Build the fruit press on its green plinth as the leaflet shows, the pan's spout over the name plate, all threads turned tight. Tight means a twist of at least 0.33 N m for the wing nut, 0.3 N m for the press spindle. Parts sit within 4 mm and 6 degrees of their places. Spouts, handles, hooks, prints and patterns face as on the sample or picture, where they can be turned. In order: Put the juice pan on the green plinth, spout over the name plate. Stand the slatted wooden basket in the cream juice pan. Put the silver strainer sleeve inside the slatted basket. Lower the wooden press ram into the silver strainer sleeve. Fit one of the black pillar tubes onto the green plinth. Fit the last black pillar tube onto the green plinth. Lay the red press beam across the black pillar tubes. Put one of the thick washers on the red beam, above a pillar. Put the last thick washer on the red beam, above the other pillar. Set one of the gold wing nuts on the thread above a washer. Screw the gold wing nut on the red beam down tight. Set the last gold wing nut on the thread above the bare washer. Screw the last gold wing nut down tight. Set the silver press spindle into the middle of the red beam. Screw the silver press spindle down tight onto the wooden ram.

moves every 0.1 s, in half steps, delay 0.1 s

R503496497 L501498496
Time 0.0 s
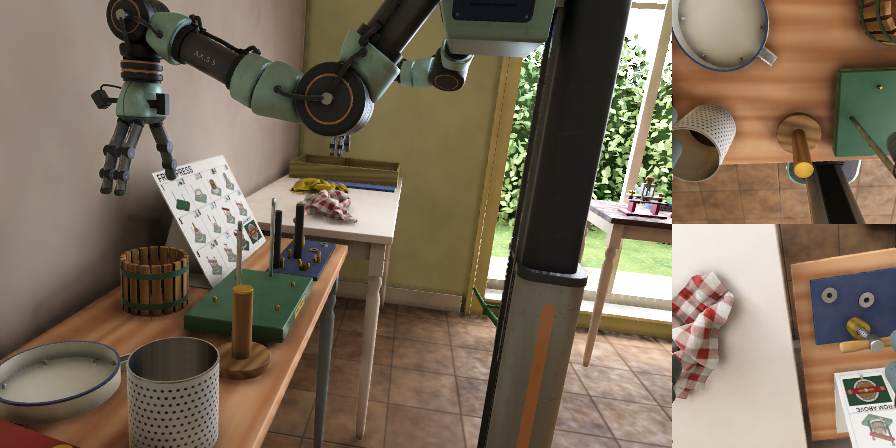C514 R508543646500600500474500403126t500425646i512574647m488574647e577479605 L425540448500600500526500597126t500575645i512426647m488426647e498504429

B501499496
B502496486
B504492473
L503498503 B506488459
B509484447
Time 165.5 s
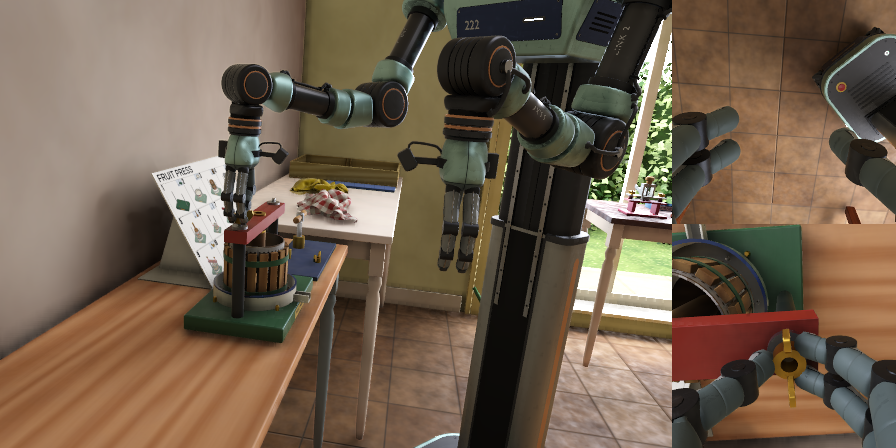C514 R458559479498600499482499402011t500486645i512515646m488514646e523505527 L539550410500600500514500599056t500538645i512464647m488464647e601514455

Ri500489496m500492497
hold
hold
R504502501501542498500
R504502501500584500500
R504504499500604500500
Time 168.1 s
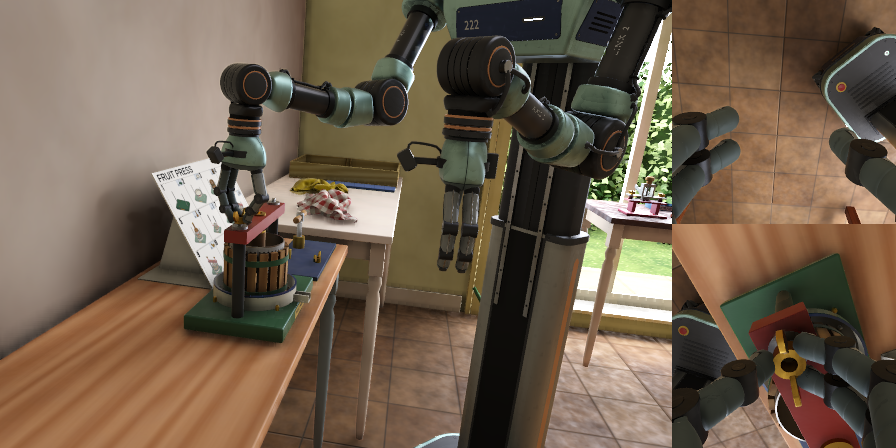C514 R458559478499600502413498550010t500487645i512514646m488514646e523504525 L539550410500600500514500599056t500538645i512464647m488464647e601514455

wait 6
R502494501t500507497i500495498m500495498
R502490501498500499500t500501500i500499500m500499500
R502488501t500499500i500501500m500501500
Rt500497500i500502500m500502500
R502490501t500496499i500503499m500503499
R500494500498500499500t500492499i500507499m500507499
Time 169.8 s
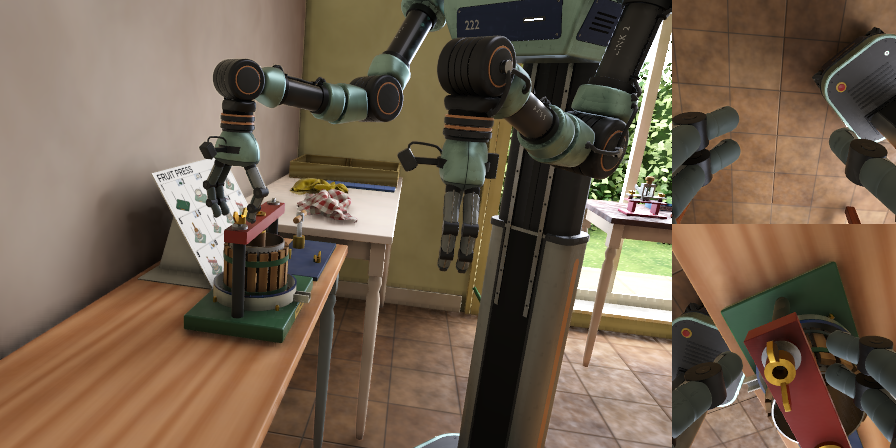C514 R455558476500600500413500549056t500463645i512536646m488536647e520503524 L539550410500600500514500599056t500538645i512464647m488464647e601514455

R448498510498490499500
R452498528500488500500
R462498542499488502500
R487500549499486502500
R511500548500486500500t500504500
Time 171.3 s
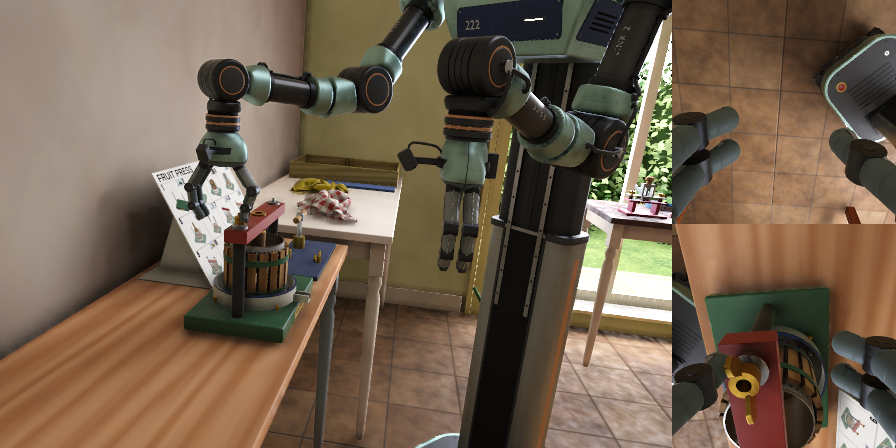C514 R449558475501600500402501518064t500457645i512538646m488538646e513499523 L539550410500600500514500599056t500538645i512464647m488464647e601514455

R467498529499488502500t500503500
R483498543499488502500t500506500
R508498551500488500500t500507500
R530500553500486500500t500506500
R545500528500486500500
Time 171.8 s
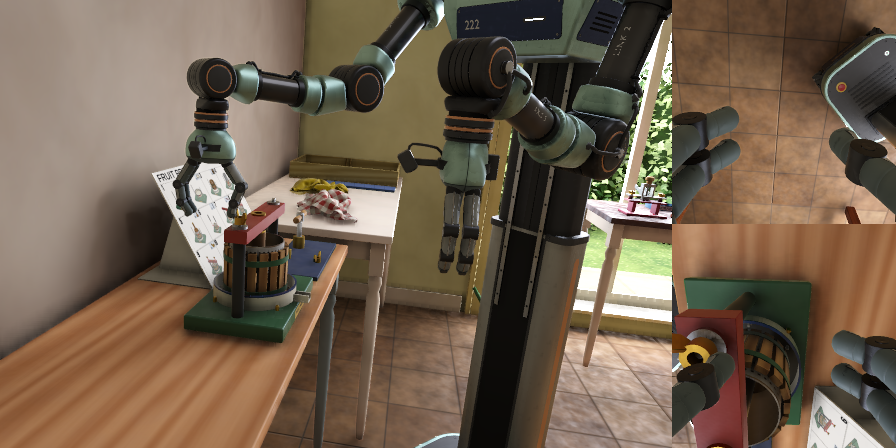C514 R444558481500600499400500507059t500461645i512538646m488538646e509498527 L539550409500600500514500599056t500538645i512464647m488464647e601514455

R554500504503486499500
R549500475503484499500t500497501
R537502454500486500500t500495501
R514500446500486500500t500494501
R493498447500486500500
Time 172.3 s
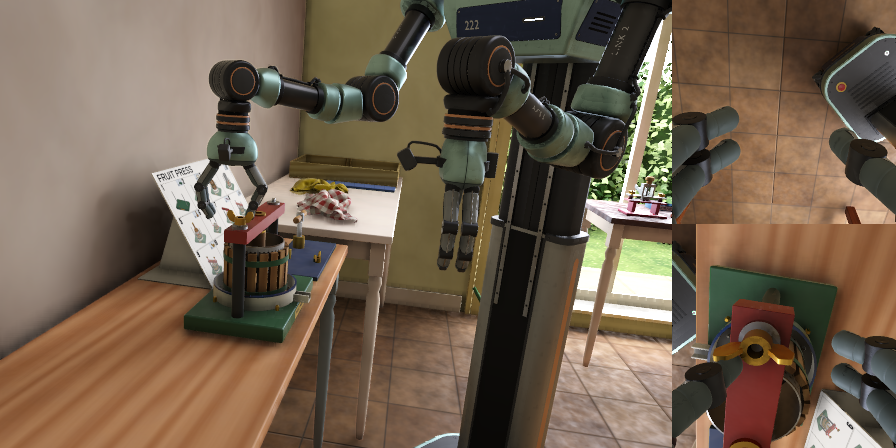C514 R454558478500600500400500494057t500464646i512538646m488538646e518503526 L539550410500600500514500599056t500538645i512464647m488464647e601514455

R473498457498486499500t500495500
R457498477498488499500
R454498503499488502500
R462498523499488502500t500504499
R481498538499488502500t500506499
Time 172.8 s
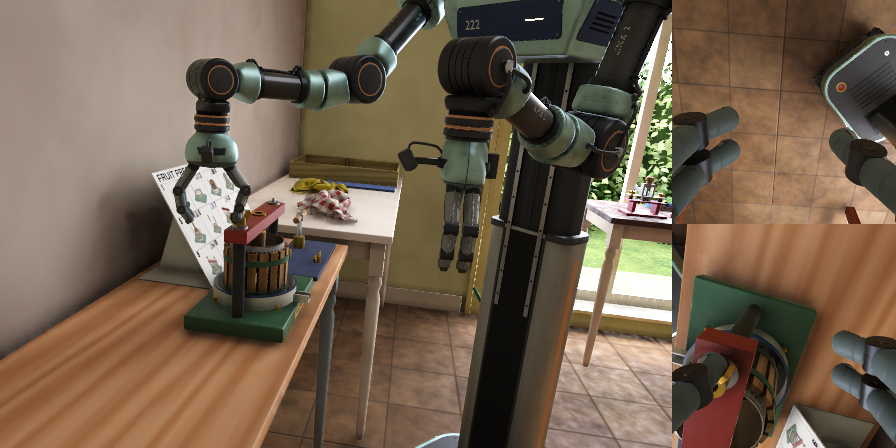C514 R445559472501600500402501482066t500454646i512538646m488538646e509494520 L539550410500600500514500599056t500538645i512464647m488464647e601514455

R498498554502486501500t500507499
R523498550500486500500t500505500
R540500537500486500500
R553502512500486500500t500499501
R556502485501486498500t500497501
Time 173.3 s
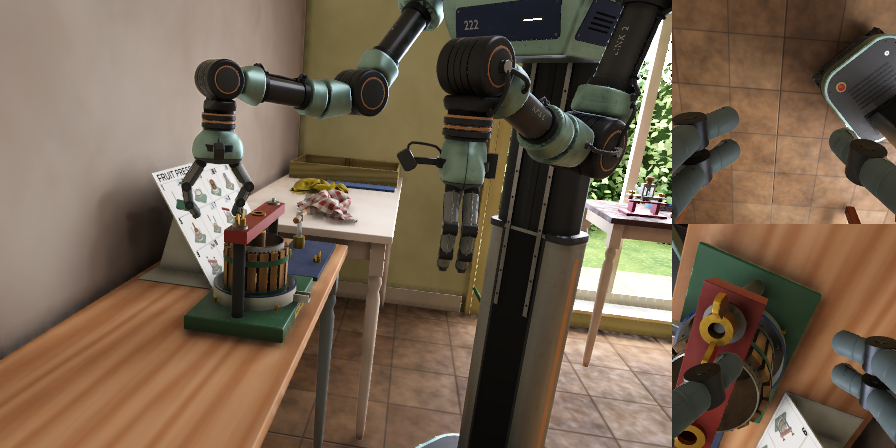C514 R448558481500600499404500471056t500465645i512538646m488538646e512500527 L539550410500600500514500599056t500538645i512464647m488464647e601514455

R543500462503486499500t500495501
R525500447502486501500t500495501
R502500446500488500500t500494500
R480498455498488499500t500496500
R464496471498488499500
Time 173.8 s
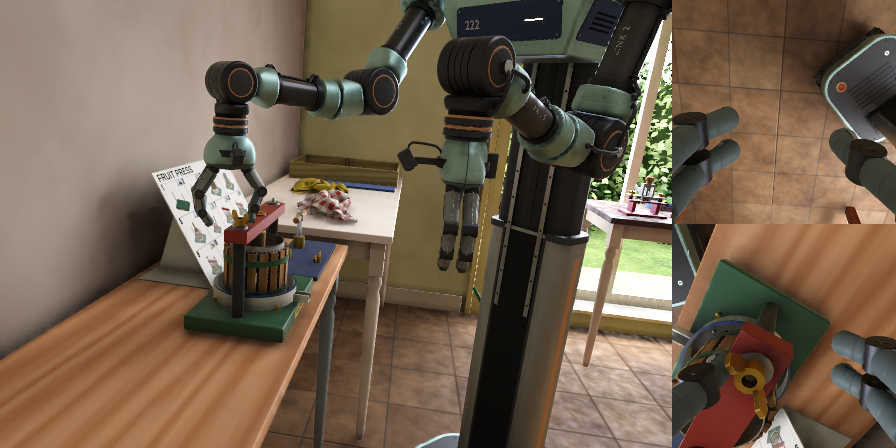C514 R453559471500600500409501459062t500458646i512538646m488538646e516499521 L539550410500600500514500599056t500538645i512464647m488464647e601514455

R458496494499488502500t500502500
R461496516499488502500t500504500
R471498534499486502500t500506500
R487498555501486503500t500507500
R513500555500486500500
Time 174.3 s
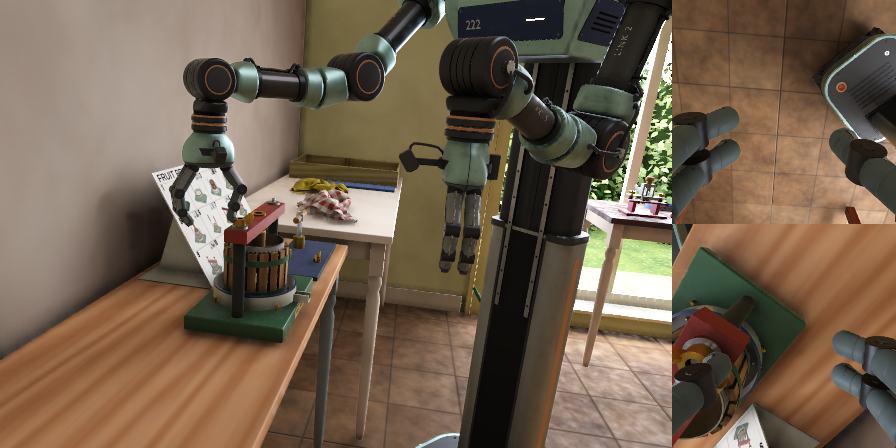C514 R444559471500600500414500449062t500459646i512538646m488538646e508493519 L540550409500600500514500599056t500538645i512464647m488464647e601514455

R536500542500486500500
R552500520500486500500
R555500494500486500500t500496500
R549500475500488500500t500495500
R532500475501492498500
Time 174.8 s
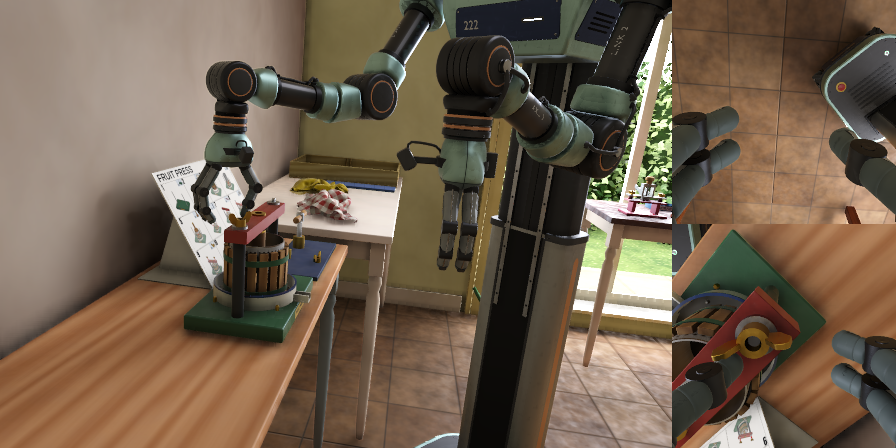C514 R453559477500600499421499439056t500465645i512538646m488538646e517502525 L539550410500600500514500599056t500538645i512464647m488464647e601514455

Rt500495500
R505498498500500500500t500496500
hold
hold
hold
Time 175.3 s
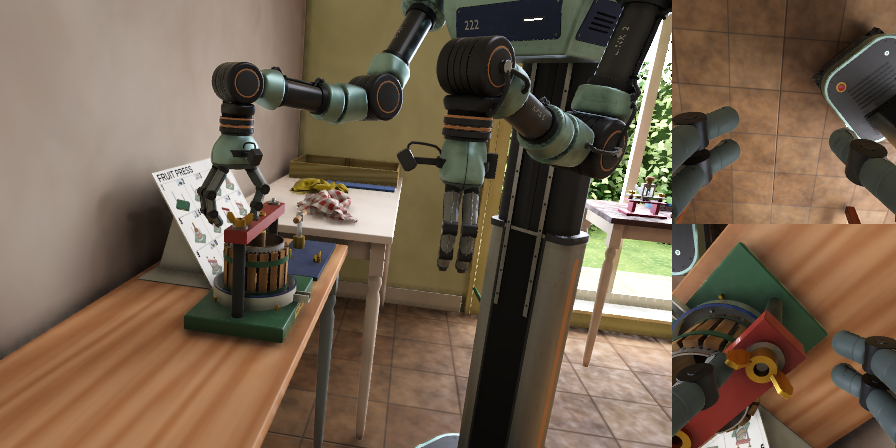C514 R456559474500600500423500437062t500459645i512538646m488538646e519502523 L539550410500600500514500599056t500538645i512464647m488464647e601514455

hold
R505498504500510500500i500492500m500492500
R506500506500520500500i500488500m500488500
R507500509500524500500i500488500m500488500
R506500508500524500500i500488500m500488500
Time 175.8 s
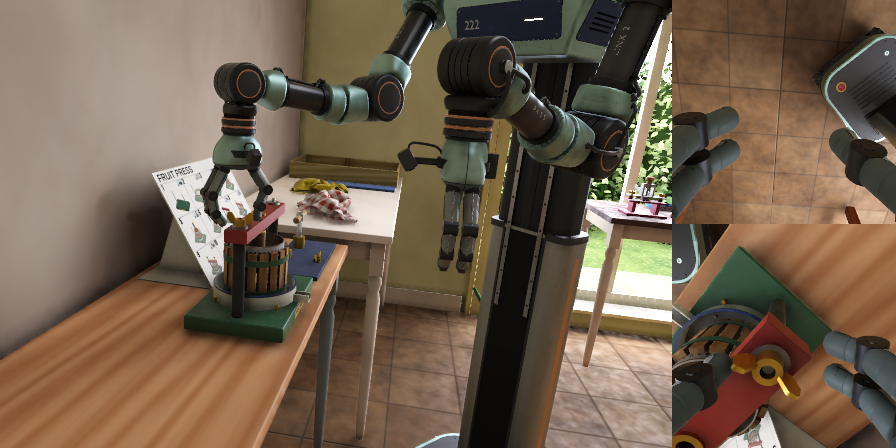C514 R457559475500600500417500444055t500458645i512530646m488531646e520503523 L539550410500600500514500599056t500538645i512464647m488464647e601514455

R506500506500524500500i500489500m500488500
R508500507500524500500i500489500m500488500
R509500505500530500500t500505500i500499500m500499500
R508502507500536500500t500516498i500494497m500491496
R506502506500538500500t500528494i500487494m500482492
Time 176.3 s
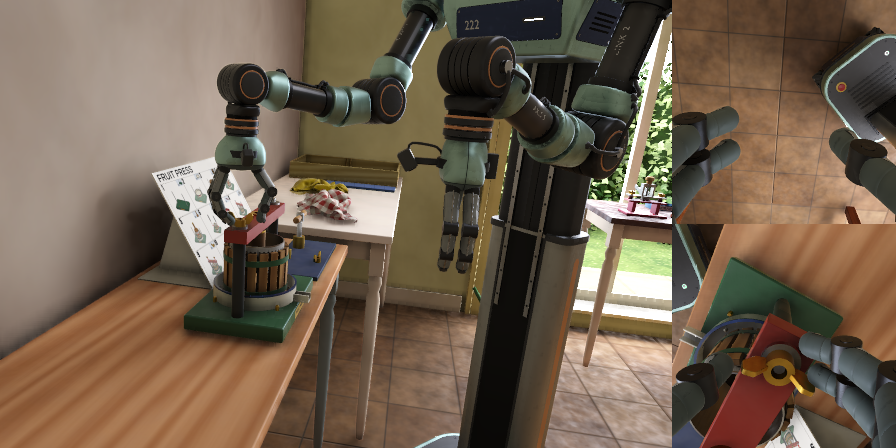C514 R458560476500600499406500467043t500461645i512518646m488524648e521504525 L539550410500600500514500599056t500538645i512464647m488464647e601514455

R504500506500538500500t500533489i500480491m500474489
R503498503500540500500t500525491
R502498501500540500500t500520492i500483494m500473490
R500496500500540500500m500472489
R500496500500540500500t500516494i500491498m500470488
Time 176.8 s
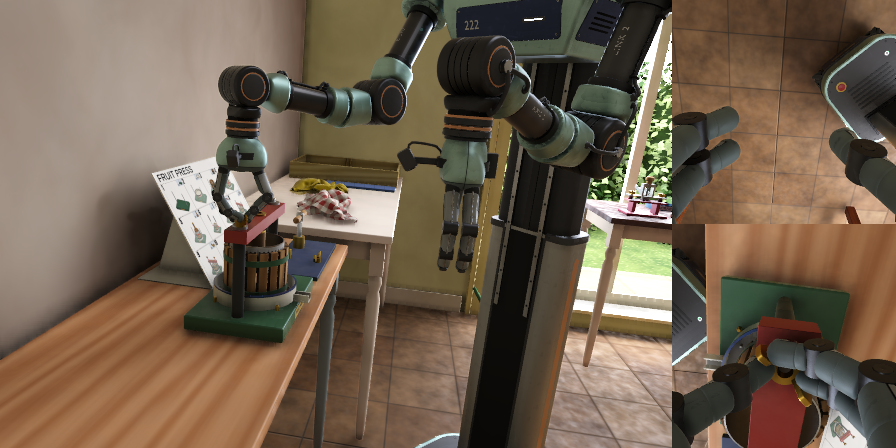C514 R458560477500600500400500502003t500485640i512498638m488514645e522504525 L539550410500600500514500599056t500538645i512464647m488464647e601514455

R502498501500540500500t500518492i500491497m500470486
R504498499500540500500t500520491i500491496m500470486
R504500499500540500500t500521490i500491495m500470485
R504500499499540497500i500491495m500470485
R504500499499540497500t500519492i500492496m500471486
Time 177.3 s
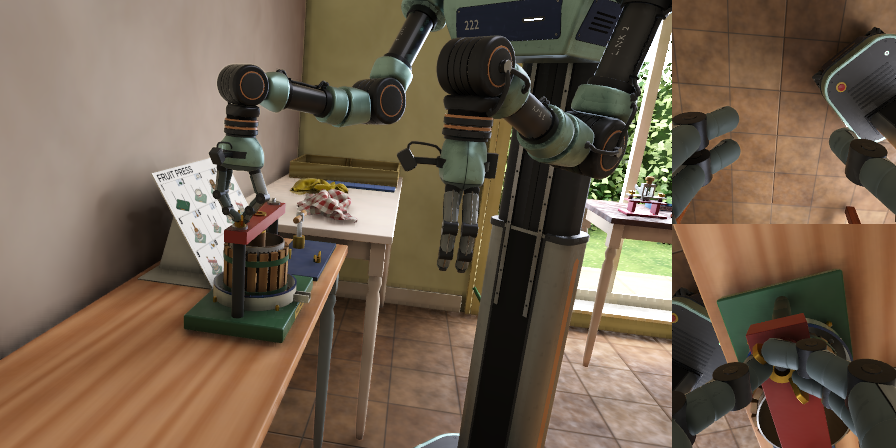C514 R457560477499600500407499537002t500484642i512495639m488512646e521504525 L539550410500600500514500599056t500538645i512464647m488464647e601514455

R504500499500540500500t500517493i500493497m500472487
R504500499500530500500t500516493m500473487
R504500499498520499500t500515494i500495497m500476489
R504502499498516499500t500513495i500496497m500477490
R504502499500516500500t500512496i500497498m500478491
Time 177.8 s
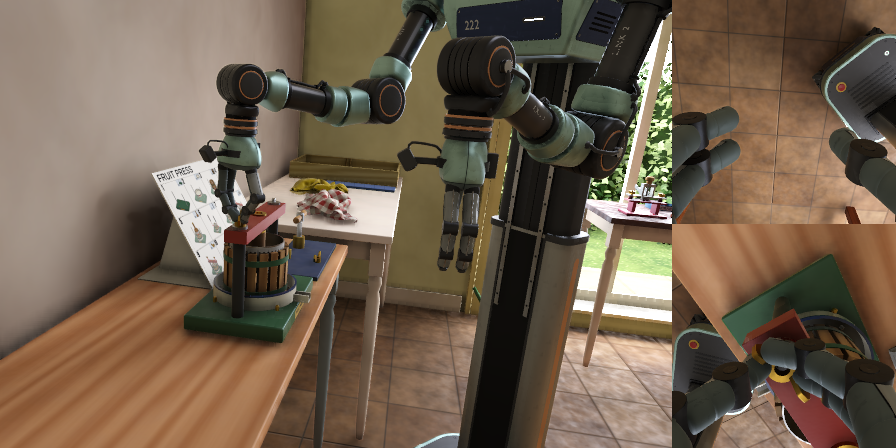C514 R457560477499600500420500560003t500483643i512495640m488513647e521504525 L539550410500600500514500599056t500538645i512464647m488464647e601514455

R504502499501516498500t500511496i500498498m500479491
R504502499501516498500t500510497i500498499m500480492
R504502499500516500500t500509497i500499499m500480492
R504502499500516500500t500508497m500481492
R504502499498516499500t500508497m500481492
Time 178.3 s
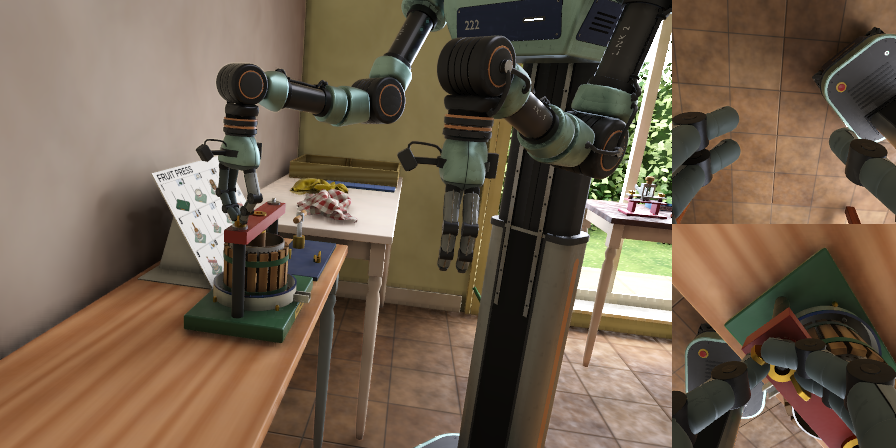C514 R457559477499600500428499569005t500482644i512495640m488514648e521504525 L539550410500600500514500599056t500538645i512464647m488464647e601514455

R504502499498516499500t500507498i500501500m500482493
R502498501500498500500t500507498
Rt500506498i500503502
Rm500482492
hold
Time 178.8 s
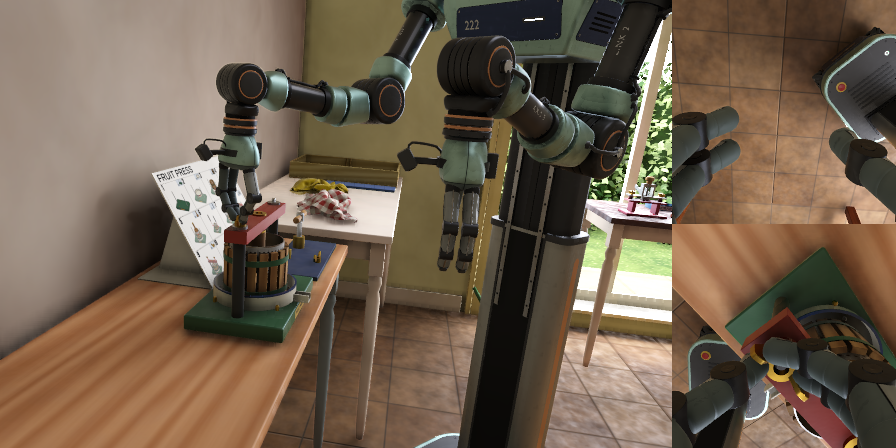C514 R456559478499600500429499570006t500482644i512497641m488513647e521504525 L539550410500600500514500599056t500538645i512464647m488464647e601514455

hold
Rt500504499m500487495
Rt500501500m500496499
Rt500499500m500501500
Rt500498500i500502500m500502500
Rt500496500i500504500m500503500
Rt500495500i500507500m500505499
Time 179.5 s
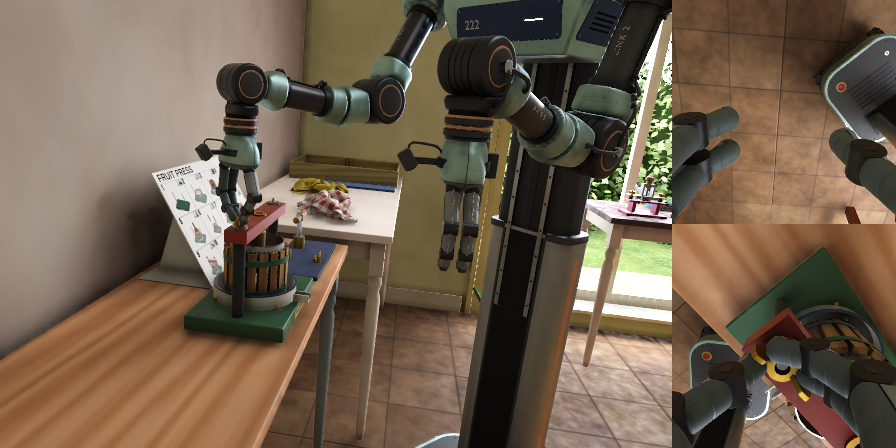C514 R456559477499600500429500571010t500480644i512499641m488515648e521504525 L539550410500600500514500599056t500538645i512464647m488464647e601514455

Rt500487501i500522504m500515499
Ri500523504m500515498
Rt500494501i500520504m500509499
Rt500501501i500512502m500502500
Rt500504500m500498500
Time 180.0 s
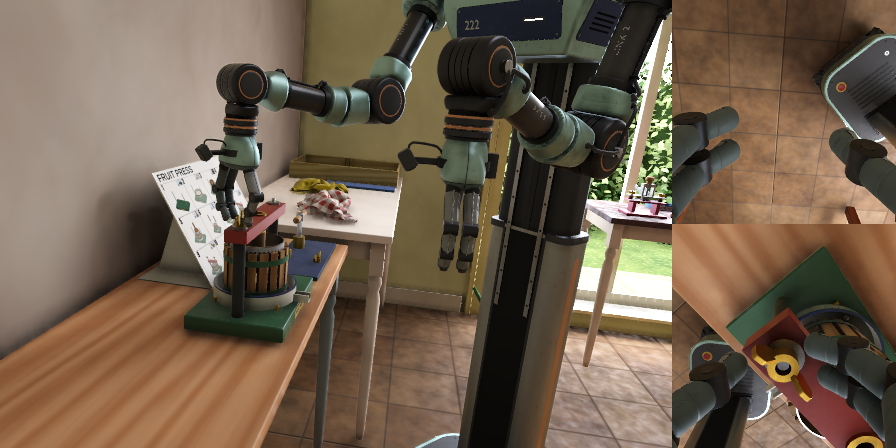C514 R457559477499600500430500571040t500468645i512522646m488529646e521504525 L539550410500600500514500599056t500538645i512464647m488464647e601514455

Rt500503500
R502494501
R502482501
R501470503
R502458507
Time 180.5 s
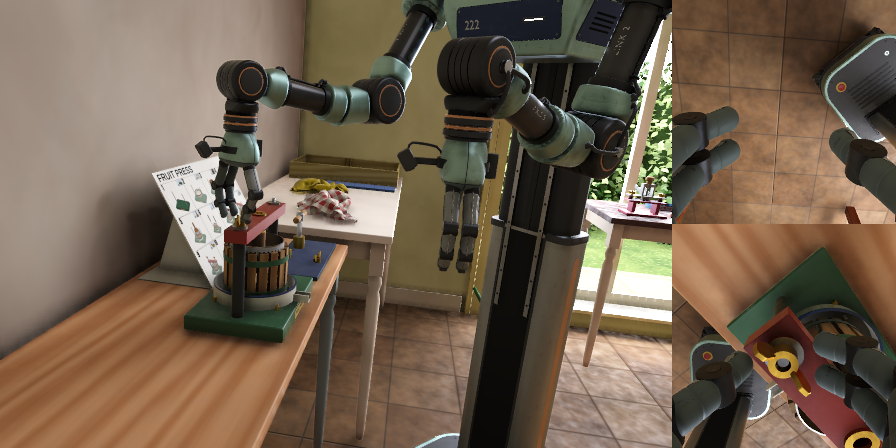C514 R456557477499600500430499571038t500472645i512526646m488527646e521504525 L539550410500600500514500599056t500538645i512464647m488464647e601514455

R504454512
R507460523
R508470532
R507482541
R508496545
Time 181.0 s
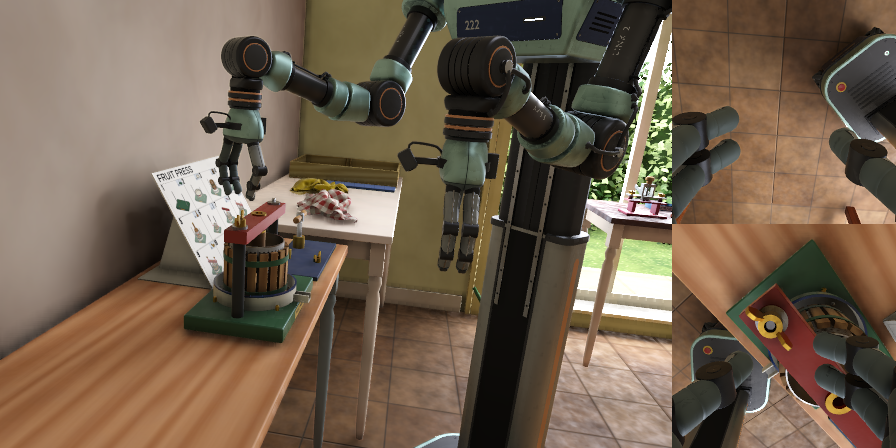C514 R457548483499600500430499571038t500472645i512526646m488527646e522505528 L539550410500600500514500599056t500538645i512464647m488464647e601514455

R510512546
R508524543
R508526537
R505520527
R504510514
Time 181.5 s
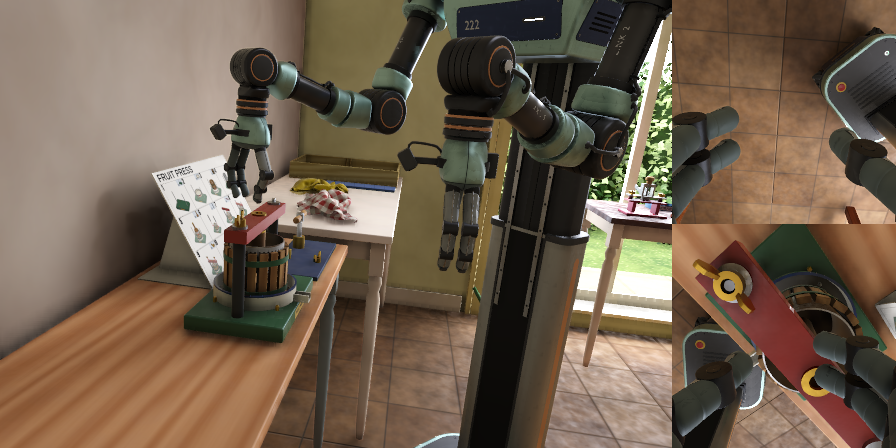C514 R459552493499600500430500571038t500472645i512526646m488527646e524509537 L539550410500600500514500599056t500538645i512464647m488464647e601514455

R502500505
hold
hold
B499501500
B492508501
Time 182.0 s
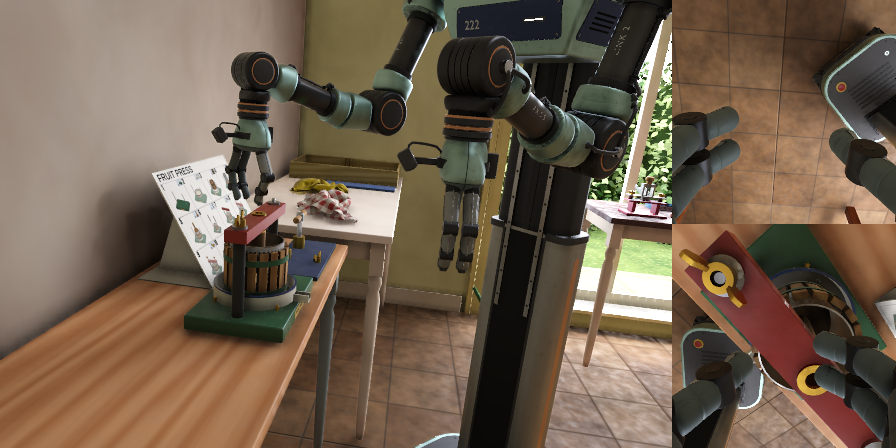C514 R459553495499600500430500571038t500472645i512526646m488527646e524510539 L539550410500600500514500599056t500538645i512464647m488464647e601514455

B481518504
B471528506
B468532506
R516492497 B470531506
B479521504
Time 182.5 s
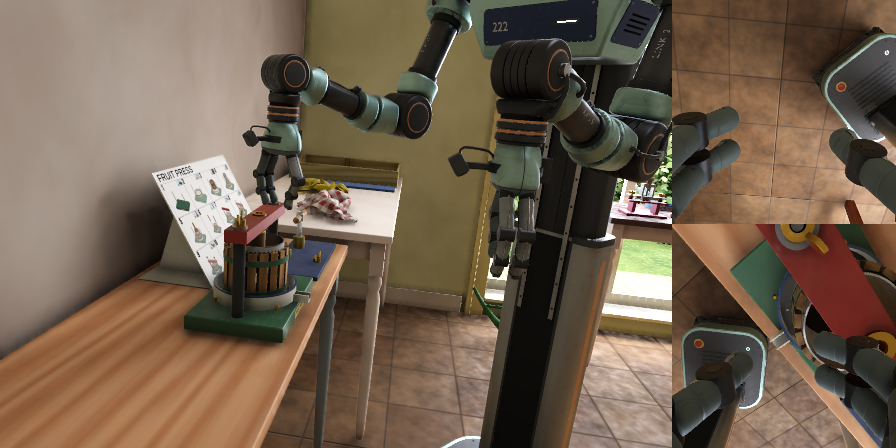C514 R478553490499600500428500570038t500472645i512526646m488527646e540510535 L559549406500600500513500599056t500538645i512464647m488464647e617514452

B490510502
hold
hold
hold
hold
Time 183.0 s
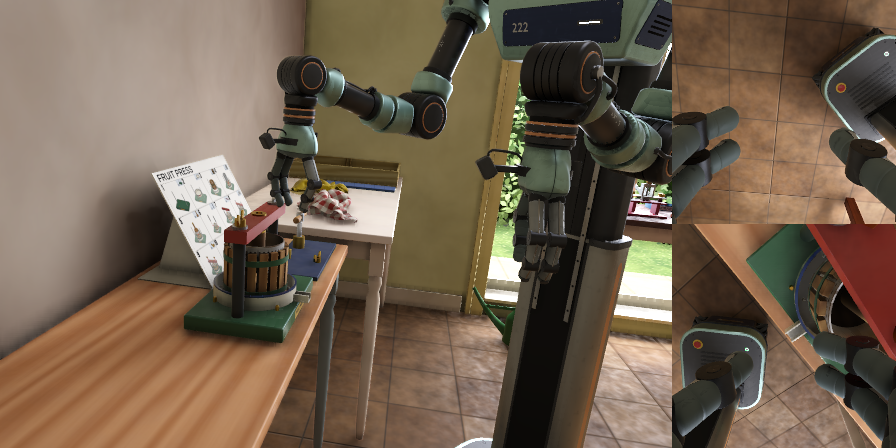C514 R481554488500600500428500570038t500472645i512526646m488527646e546510534 L562550405501600500512500599056t500538645i512464647m488464647e624514451

hold
hold
hold
hold
hold
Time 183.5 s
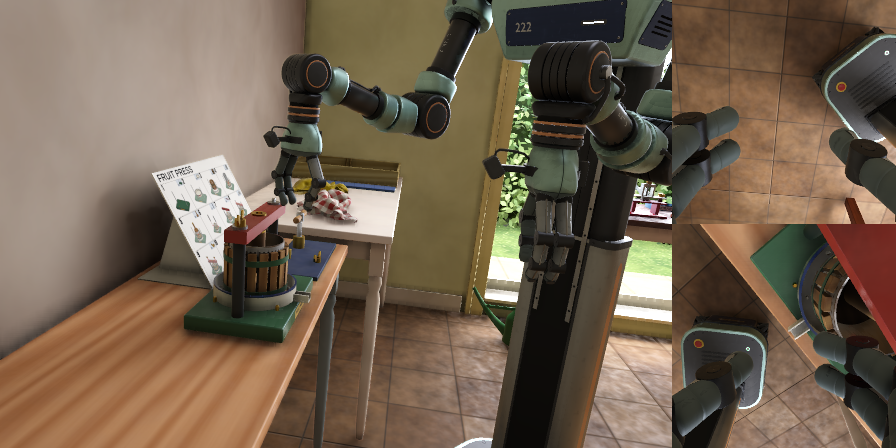C514 R483553487499600500428499569038t500472645i512526646m488527646e547510533 L565550405500600500512500599056t500538645i512464647m488464647e625514451

R505506516
R517512531500498500500t500504500i500498500m500498500
R527522550500494500500t500500501i500501500m500501500
R530530565500492500500t500500501m500499500
R531540581500492500500t500499500i500501500
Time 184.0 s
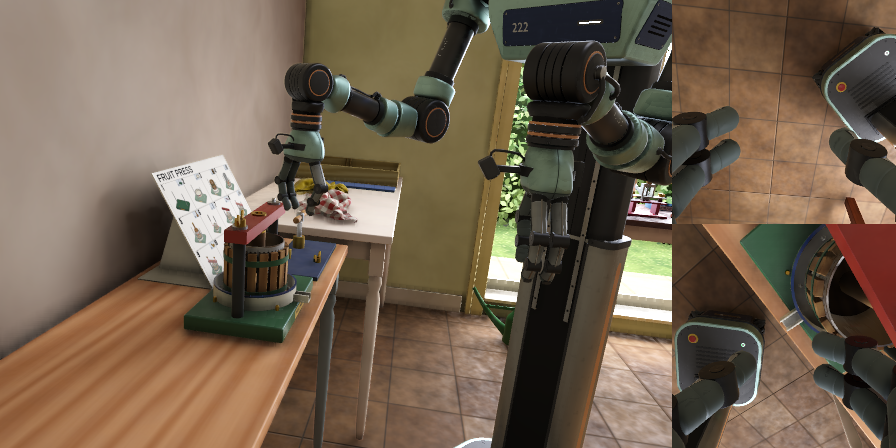C514 R486557495499600500426500567036t500473646i512526646m488527646e549512539 L564550405500600500512500599056t500538645i512464647m488464647e625514451

R528544590500490500500
R526546591500488500500
R526546596500488500500
R526548598500486500500
R521544594500486500500 L504498501
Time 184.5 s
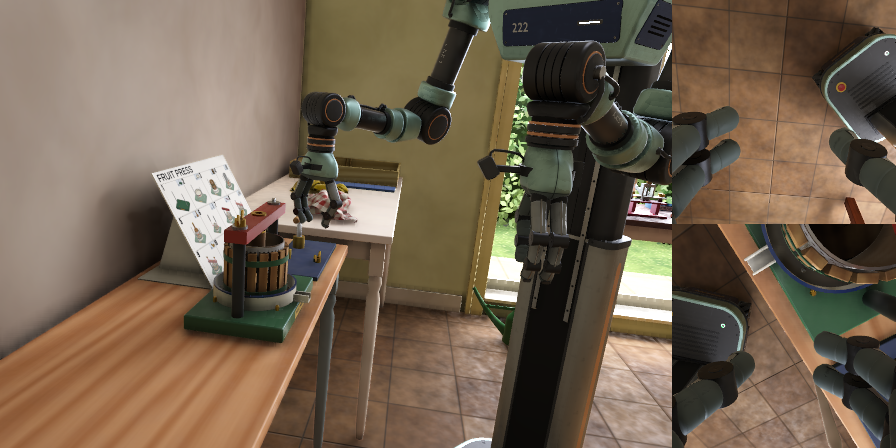C514 R493570520499600500420499559037t500473646i512527646m488526646e556513565 L564550405500600500512500599056t500538645i512464647m488464647e625514451

R517546597500486500500
R515546598500486500500
R511546597501486498500
R507546596501486498500
R505546597500486500500
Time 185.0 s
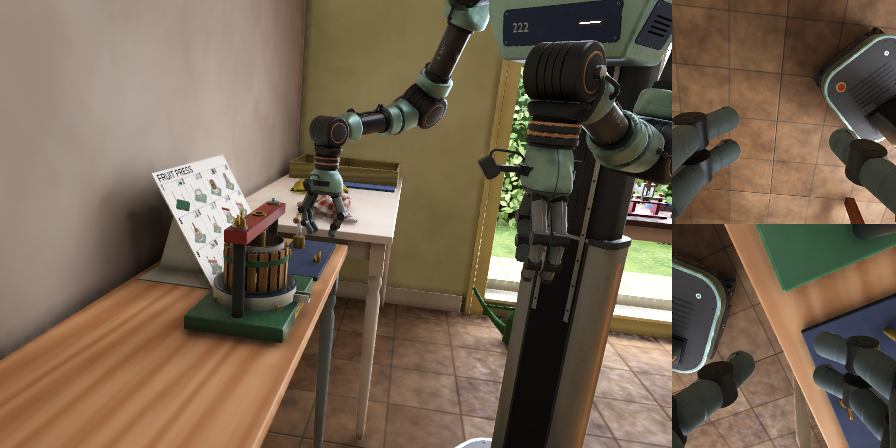C514 R497583546500600500412500548037t500473646i512527646m488526646e558505590 L564550405500600500512500599056t500538645i512464647m488464647e625514451

R503544596500488500500
R500544599500488500500
R496544596500488500500
R493540587500490500500
R492536578499492502500
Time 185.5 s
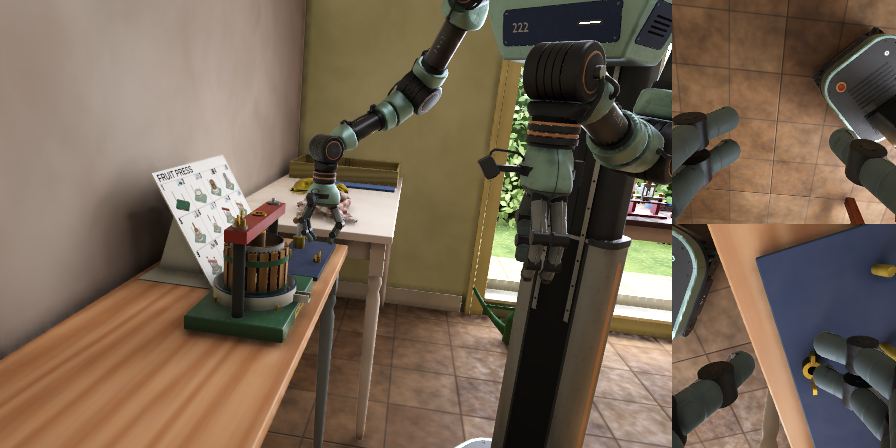C514 R496595572501600500407501538037t500473646i512527646m488526646e557496602 L564550405500600500512500599056t500538645i512464647m488464647e625514451

R492528561
R496520541502496501500
R499508521
hold
hold
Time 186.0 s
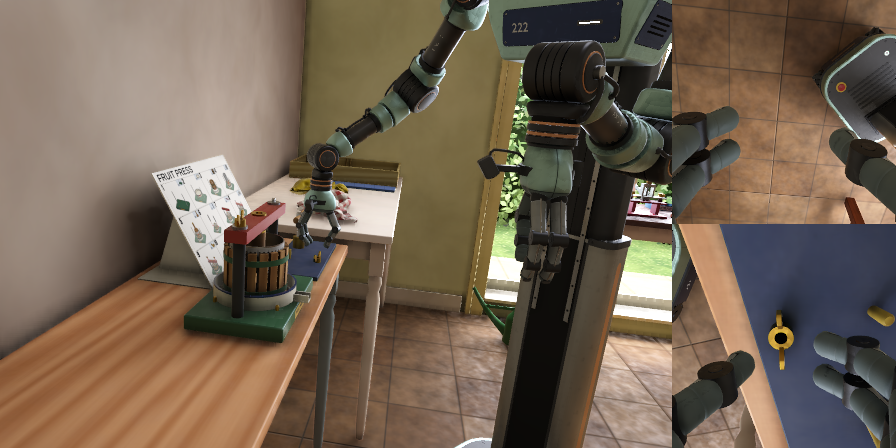C514 R494602584500600500406500534037t500473646i512527646m488526646e554495602 L564550405500600500512500599056t500538645i512464647m488464647e625514451

hold
hold
R503498499
R503498497
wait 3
R504512499t500501500
